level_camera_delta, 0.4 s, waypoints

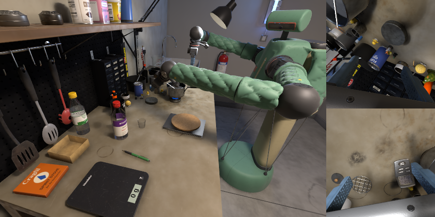R 226 287 1163, 0 100 0, -25 0 -97, 110. L -34 352 892, -33 66 68, -60 41 -69, 80. Camera 506, 1 50 86, 100 -2 0

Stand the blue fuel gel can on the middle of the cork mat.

R500500500 L410520599464533521500
